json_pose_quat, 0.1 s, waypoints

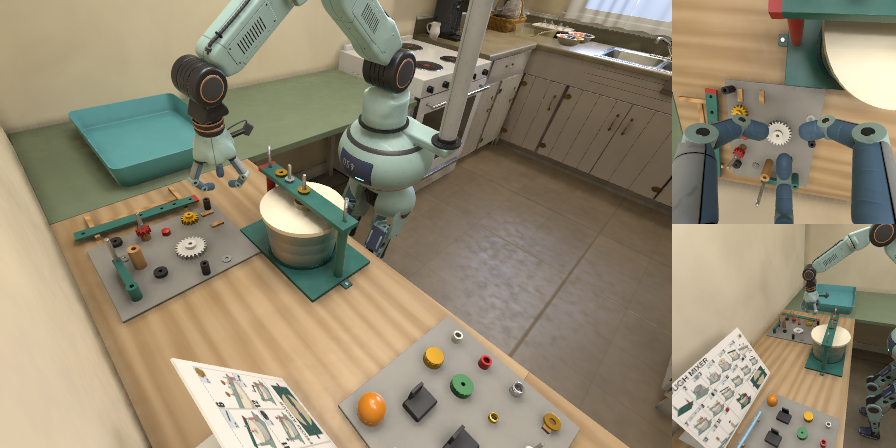R 550 4 192, -8 -12 -99, 42 90 -15, 37, tips 0 -27 133, 23 13 132, -23 13 132. Base. Camera 829 668 661, -55 -53 -64, -74 67 7
{"arm": {"position": [0.550, 0.004, 0.192], "rotation": [0.027, -0.218, -0.973, 0.069], "gripper": 0.037, "thumb": [0.000, -0.027, 0.133], "index": [0.023, 0.013, 0.132], "middle": [-0.023, 0.013, 0.132]}, "base": [0.000, 0.000, 0.000]}

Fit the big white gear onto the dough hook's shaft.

{"arm": {"position": [0.636, -0.020, 0.122], "rotation": [0.005, -0.251, -0.968, 0.010], "thumb": [0.000, -0.027, 0.132]}, "base": [0.000, 0.000, -0.001]}
